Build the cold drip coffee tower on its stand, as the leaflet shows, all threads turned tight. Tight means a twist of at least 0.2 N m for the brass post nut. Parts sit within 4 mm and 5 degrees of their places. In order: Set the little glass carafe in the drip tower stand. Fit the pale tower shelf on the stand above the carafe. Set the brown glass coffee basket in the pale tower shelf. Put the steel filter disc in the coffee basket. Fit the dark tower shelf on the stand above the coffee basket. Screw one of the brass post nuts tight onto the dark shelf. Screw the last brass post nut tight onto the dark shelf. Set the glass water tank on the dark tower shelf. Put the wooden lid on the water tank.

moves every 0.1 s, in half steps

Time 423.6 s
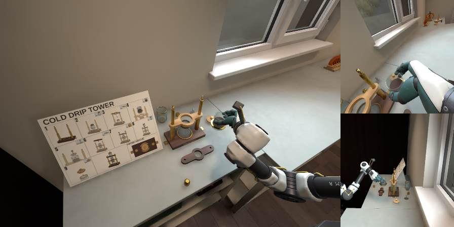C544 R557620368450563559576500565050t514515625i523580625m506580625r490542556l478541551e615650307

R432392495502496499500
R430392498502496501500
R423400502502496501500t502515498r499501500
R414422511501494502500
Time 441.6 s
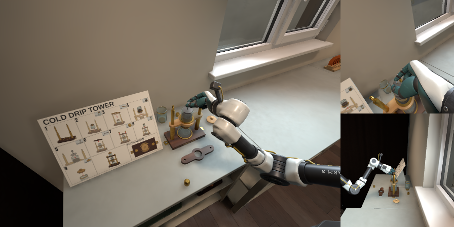C544 R523609379423556530536499593003t516534624i516559626m506544567r490542559l479541554e603639318

R501506498
R501508498
R501510498
R501508498
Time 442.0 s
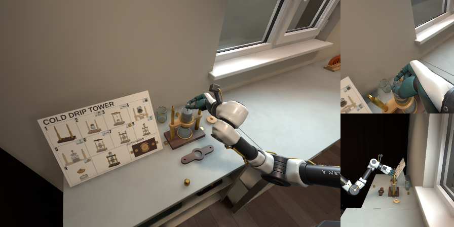C544 R523612379423556530536499593003t516534624i516559626m506544567r490542559l479541554e605640317

R501506498
R501506498
R501508498
R501508498
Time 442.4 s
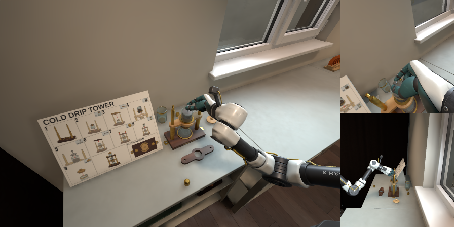C544 R523614379423556530536499593003t516534624i516559626m506544567r490542559l479541554e606641317

R501508498
R501508498
R501508498
R501506498
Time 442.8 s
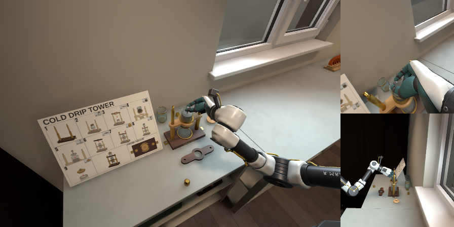C544 R523616379423556530536499593003t516534624i516559626m506544567r490542559l479541554e607642317

R501506498
R501506498
R501506498
hold
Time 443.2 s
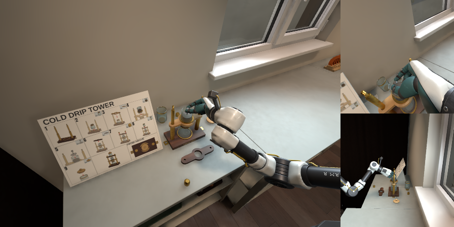C544 R523618379423556530536499593003t516534624i516559626m506544567r490542559l479541554e608642316

hold
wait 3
R499498496
hold
hold
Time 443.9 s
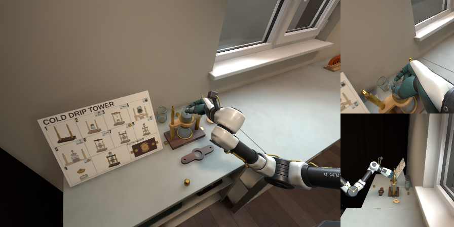C544 R523618379423556530536499593002t516534624i516559626m506544567r490542559l479541554e608643316

Ri500493498
Rt500506499
Rt500507498i501492497m500501499r500500499l500500499
Rt500504499i501496499m500500499
Rt500500499i500501500m500499500r500500501l500500501
Rt500498500i500503500m500499501r500500501l500500501
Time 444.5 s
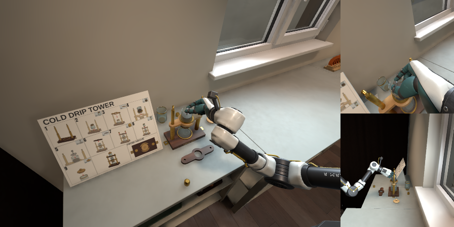C544 R523618379423556530536499593003t516533624i516559626m507544566r490541559l478541554e608643316

Rt500496500i499504500
Rt500496500i499504500
Rt500498500i500504500m500500502r500500501l501500501
Ri500503500m500501503r500499503l500500502
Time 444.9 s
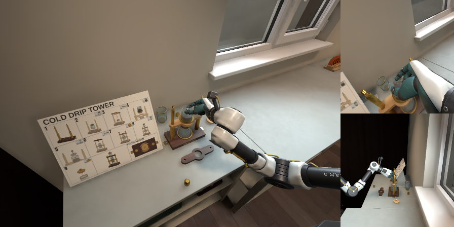C544 R523618379423556530536500593009t516529624i515563626m507543567r490541560l478541554e608643316

Rt499500500m500500505r500498503
R505488494m500500504r500499503l500500502
R507474488r500500502
R512464478501496496500m500500502r500500502l500500502
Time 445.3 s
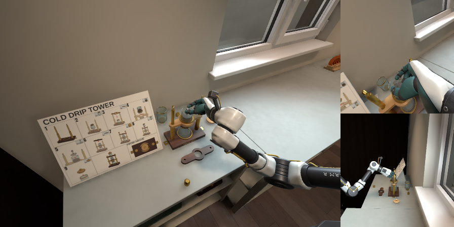C544 R523617378423556530536499593010t515529624i516565626m507543573r490540564l478541557e608642316

R516466464500490487500r500500502
R519482459502484479500l500499501
R518500457502480472500l501498501
R517518459501478468500l501499501
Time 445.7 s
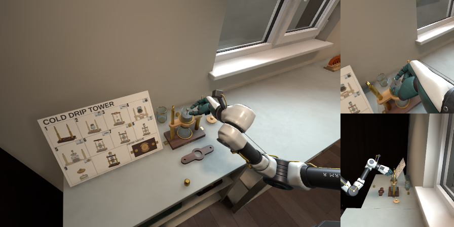C544 R527614371428565524527495596010t515529624i516565626m507543574r490540566l478540559e606642315

R518526461501476468500
R518530461501474468500t500487500i500511500
R518530461501474468500t500476500i500523500
R515528460500476466500t500475500i499524500
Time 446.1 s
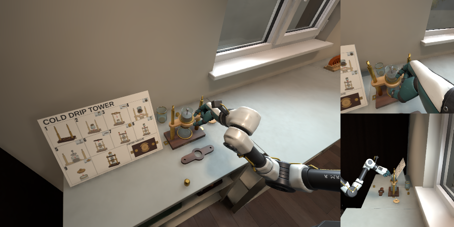C544 R530620364440579514509490599028t515517625i515577626m507543574r490540566l479539559e608644313

R513528461500476466500
R512530463501476468500
R513530465501474468500
R513530467501474468500
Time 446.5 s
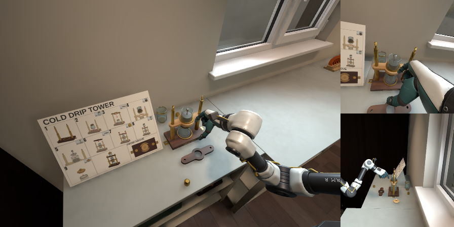C544 R533627357457590506491489599051t515501624i515592626m507543574r490540566l479539559e607646310

R512528469500476466500
R510530472500476466500
R508530477503476468500
R503532482503474468500
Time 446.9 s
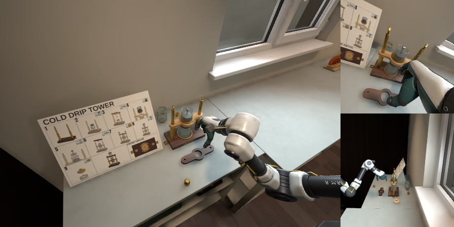C544 R536634351477597501473492596052t515501624i515592626m507543574r490540566l479539559e605646306

R500536487501476468500
R499546490500478471500
R500562492501482475500
R501566496501486483500
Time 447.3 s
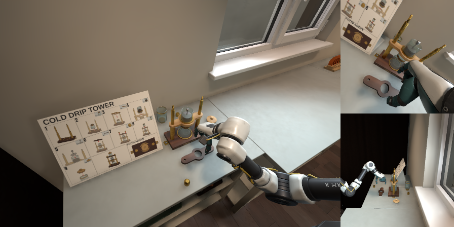C544 R537643350497600500458499591052t515501624i515592626m507543574r490540566l479539559e604647303

R501554498
R501534498
R501514498500500500500
hold
